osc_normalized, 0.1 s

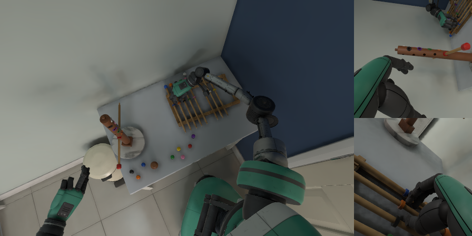R 479 -534 26, 14 12 -98, 73 66 18, 15, tips 15 32 124, 24 62 125, 6 62 126, -10 41 66, -21 39 60. L 667 9 322, 56 -52 -64, 42 85 -32, 96, tips 15 12 123, 23 -106 124, 6 -106 125, -10 -40 67, -22 -39 60. Base. Camera 309 -76 1079, 12 -32 -94, -94 -33 -1

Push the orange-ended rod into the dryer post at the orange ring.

[0.000, 0.000, 0.000, 0.000, 0.000, 0.000, 0.87, 0.000, 0.007, 0.000, 0.000, -0.006, 0.000, 0.000, -0.008, 0.003, 0.000, 0.000, 0.000, 0.000, 0.000, 0.000, 0.000, 0.000, 0.000, 0.000, 0.000, 0.000, -1.00, 0.000, 0.000, 0.000, 0.000, 0.000, 0.000, 0.000, 0.000, 0.000, 0.000, 0.000, 0.000, 0.000, 0.000, 0.000, 0.000, 0.000, 0.000]
